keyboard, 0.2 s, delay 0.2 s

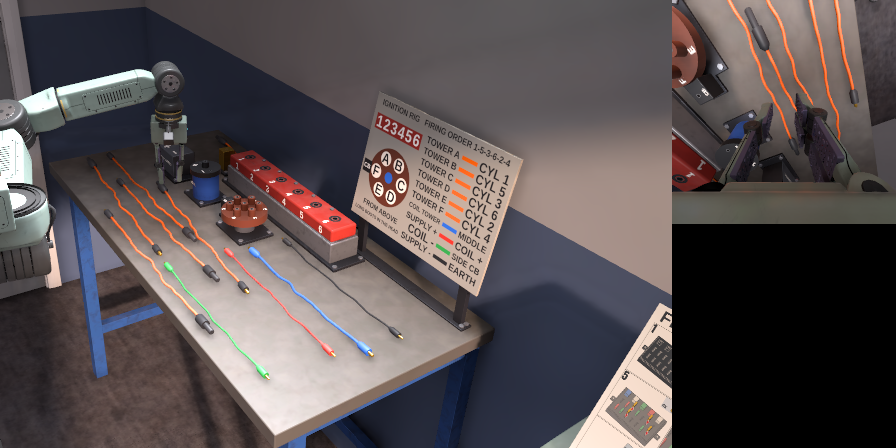R -363 779 1565, -2 100 0, -98 -2 -19, 29. Base. Camera 909, 3 50 87, 100 -7 0

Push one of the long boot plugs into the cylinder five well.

> a20 f14 w49 q6 l1
